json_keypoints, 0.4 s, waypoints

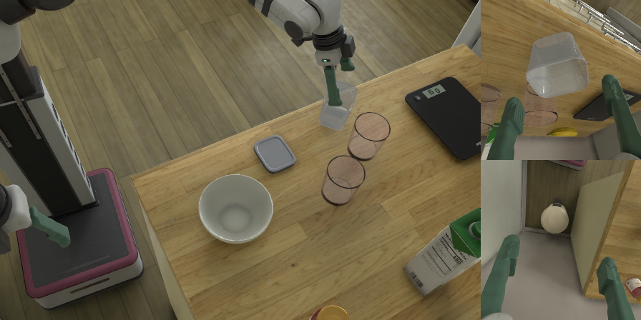R 522 71 286, 0 0 -100, 0 100 0, 100. L 293 748 120, 29 30 -91, -72 70 0, 100. Camera 837 235 888, -48 24 -84, 38 92 5
{"right": {"points": [521.6, 70.8, 406.3, 521.6, 10.8, 286.3, 521.6, 130.8, 286.3]}, "left": {"points": [258.3, 711.4, 228.4, 250.3, 789.5, 119.7, 336.6, 706.1, 119.6]}}

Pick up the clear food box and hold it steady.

{"right": {"points": [522.1, 71.4, 406.0, 522.1, 11.4, 286.0, 522.0, 131.4, 286.0]}, "left": {"points": [266.1, 717.6, 183.4, 264.2, 789.9, 74.9, 338.1, 719.6, 74.7]}}
